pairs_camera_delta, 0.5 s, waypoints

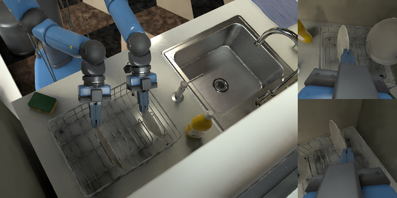R -170 77 815, 0 98 18, -93 6 -37, 3. L -18 33 897, 7 95 30, -91 18 -37, 2. Camera 998, 12 -43 -89

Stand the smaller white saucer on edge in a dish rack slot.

R: position x=-4 y=+17 z=+38 rotation rx=+0.7 ry=+1.7 rz=-0.7 grip=-3 | L: position x=-3 y=+17 z=+38 rotation rx=+1.2 ry=+1.8 rz=-0.7 grip=-2
